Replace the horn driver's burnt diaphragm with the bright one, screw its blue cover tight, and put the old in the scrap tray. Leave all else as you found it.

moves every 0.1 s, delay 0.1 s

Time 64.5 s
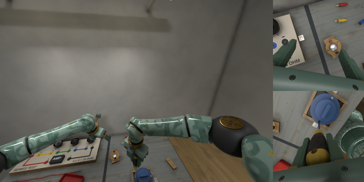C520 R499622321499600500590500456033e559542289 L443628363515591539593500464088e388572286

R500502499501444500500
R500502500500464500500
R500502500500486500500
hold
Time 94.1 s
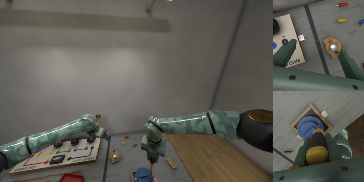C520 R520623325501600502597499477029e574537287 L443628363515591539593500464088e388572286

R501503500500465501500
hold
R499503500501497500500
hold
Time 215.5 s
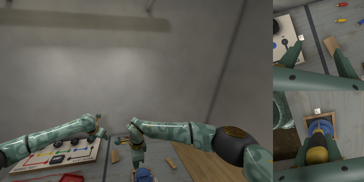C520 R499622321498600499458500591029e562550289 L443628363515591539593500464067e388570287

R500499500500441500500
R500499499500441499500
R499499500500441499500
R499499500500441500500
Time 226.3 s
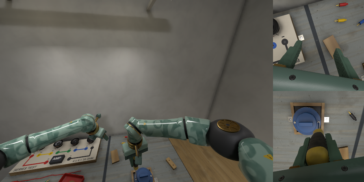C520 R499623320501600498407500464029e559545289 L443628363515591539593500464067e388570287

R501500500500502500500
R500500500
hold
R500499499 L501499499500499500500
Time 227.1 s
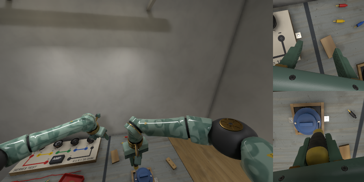C520 R499621321501600498406500466029e559545289 L445628362516592537596493474064e388570287

R500492500501495502500 L516494492488468483500
R500494500503490504500 L518493491484463481500
R500493501505482507500 L519493491482461481500
R500491502508475509500 L519493491482461482500
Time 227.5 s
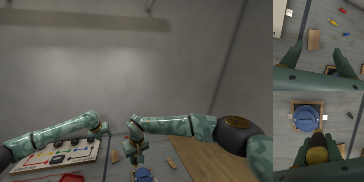C520 R499618321497600501411498455029e561543289 L452625359524593527591469528064e390570289

R500488502511469510500 L519493491481461483500
R500486501513464511500 L519493491480461485497
R501487502516463511500 L519492491479461486500
R503488502518464510500 L519492491478461487500
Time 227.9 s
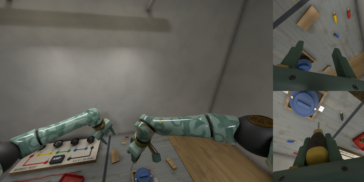C520 R499613322478597513443498418029e573541288 L460622355533593516549469581061e393570292

R506492503520464508500 L519492491477461488500
R509496504522465507500 L519492492476461490500e507492508
R513501505524466506500 L519492491475462491500
R517504505527467505500 L519491491474462492500
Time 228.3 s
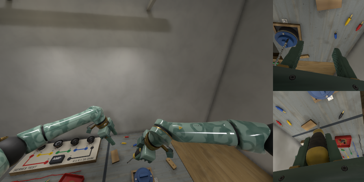C520 R502610324456586524492523403029e588543284 L468619352541591505491499600061e396568295

R519505505529469504500 L519492491472462493500
R519505505530471503500 L519492491472462494497
R519505505532472502500 L519492491471463495500
R518505504532474501500 L518491491471464497500
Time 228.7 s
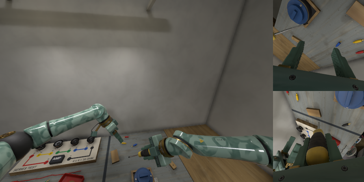C520 R510613326438570535530563428029e603550276 L476615348550586493442539571058e399565298

R517504504530478500500 L518491491469464498500
R515503503526483500500 L518491491469466499500
R511502502520488500500 L518492491468466500500
R506501501513492500500 L518491491467467501500
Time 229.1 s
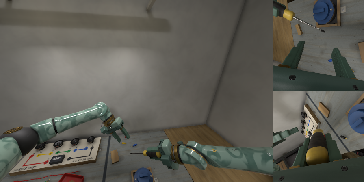C520 R517615327425552541545585475029e611551270 L485611344558579481420559500058e403562301

R503500501507496500500 L518491491466468502500e509490507
L518491492466469504497
L519491491465470505500
L519492491466471505500
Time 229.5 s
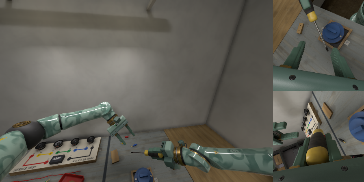C520 R518615328423549541546587482029e611550270 L493607340565570471432537437055e407558304

L519496491470476505500e509506503
L519500491475481505500e510516501
L518505491484487503500
L516507491490492502500
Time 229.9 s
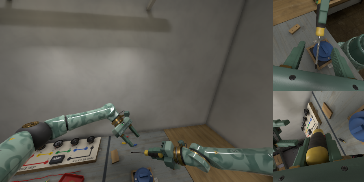C520 R518615328423550541546587482029e611550270 L501606337569564466451506413055e411561305

L511507493
L507506496
L504503498
hold
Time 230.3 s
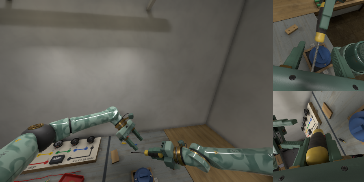C520 R518615328423550541546587482029e611550270 L505610335570563465455500411055e413564305

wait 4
L499500500
hold
hold
hold
L502501498
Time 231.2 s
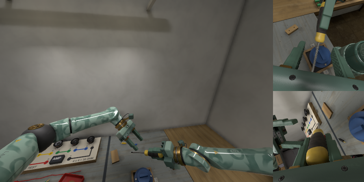C520 R518615328423550541546587482029e611550270 L505610335570563465455500411055e413564305

L505503496
L510506493
L513509491
L515512490500499501500
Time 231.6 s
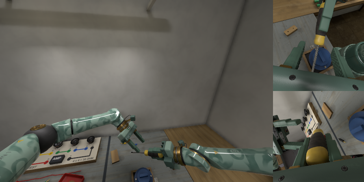C520 R518615328423550541546587482029e611550270 L508612333570563465455500411055e414565306

L516513490
L514511491
L511508494
L507506496
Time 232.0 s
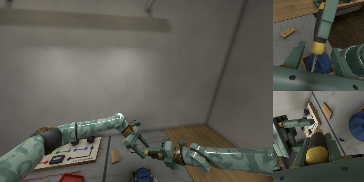C520 R518615328423550541546587482029e611550270 L514617329569563465456500410055e418568306

L505504497
hold
hold
L499499500500500500460
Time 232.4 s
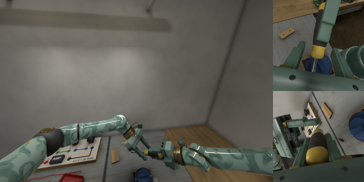C520 R518615328423550541546587482029e611550270 L516618328569563465456500410055e419569306

L500499500500500500460
L500500500500500500460
L500500499500500500490
L500499499500500500490
L500499499500500500490
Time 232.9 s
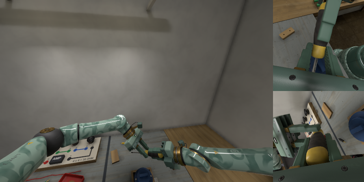C520 R518615328423550541546587482029e611550270 L516618328569563466456500410026e419569306

hold
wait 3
R500499500500500500531
hold
hold
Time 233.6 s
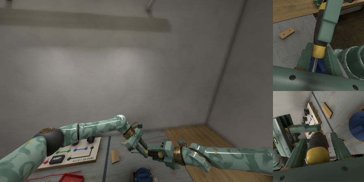C520 R518615328423550541546587482060e610550270 L516618328569563465456500410026e419569306

hold
R502498498
R505496496
R511492493 L498500500
R518488490500500500503 L495502501
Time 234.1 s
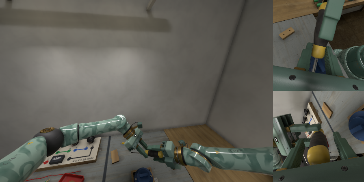C520 R519614327423549541546587482060e611549269 L516618328569563465456500410026e419569306

R524482487500500500517 L492506504
R529477484 L491511507500498502500
R529474483 L492518512500495505500
R526474485 L496526517501492509500
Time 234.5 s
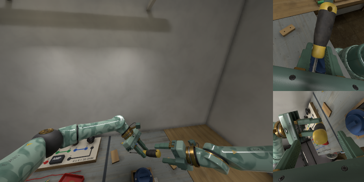C520 R531605321423549541546587482077e617531261 L513622331569565467458499409026e419570306

R521478489e506471481 L504533521502487512500
R514483492e506483484 L511539525502482516500
R508490495e505493490 L516542527503479518500
Re502496496 L517543528504478517500
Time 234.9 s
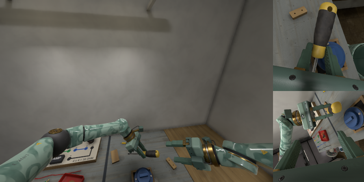C520 R538596317423549541546587481077e620523254 L515638340560578481478493403026e431571308

L515541525505479514500
L512540521505482512500
L509535515505487508500
R500499499 L506530509503492505500
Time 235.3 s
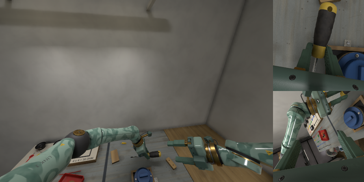C520 R539596317423549541546587481077e620522254 L522656350545589500507497400026e449576306

L503524505502495503500
L501518502501498501500
L500512500
L500507499
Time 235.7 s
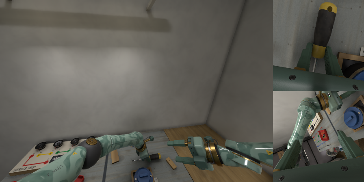C520 R539596317423549541546587481077e620522254 L523665352542591505513499401026e456580303

hold
hold
hold
L499500500500500500525
hold
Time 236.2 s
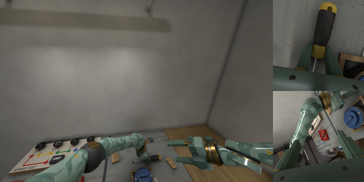C520 R539596317423549541546587481077e620522254 L523667352542591505513499401026e457582302

hold
hold
hold
hold
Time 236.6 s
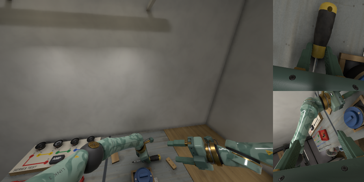C520 R539596317423549541546587481077e620522254 L523668352542591505513499401031e457582302

hold
hold
L500496500
L500491500
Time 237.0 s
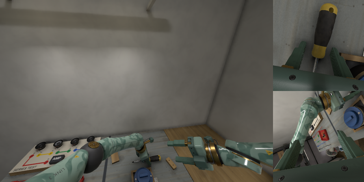C520 R539596317423549541546587481077e620522254 L523667352542591505513499401051e457582302

L499484500500500500514e489484509
L497474498e480477514
L491464498500500500518e470470516
L485455497e464464515
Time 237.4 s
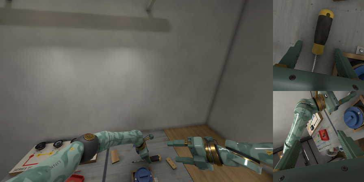C520 R539596317423549541546587481077e620522254 L522659352542591505513499401079e452576306

L480452497e464463512
L479456497e467467507
L481465497e472474503
L487475498
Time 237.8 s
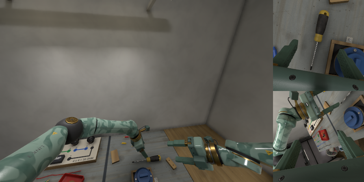C520 R539596317423549541546587482077e620522255 L513640351542591505513500401083e437561311

L493486498
L497494499
hold
hold
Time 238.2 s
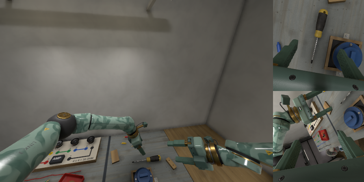C520 R539596317423549541546587481077e620522255 L510635350541591505513499401083e431556311

hold
hold
hold
hold
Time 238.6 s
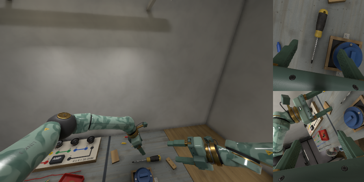C520 R539596317423549541546587481077e620522254 L510635350541591505513499401083e431556311

hold
hold
hold
hold
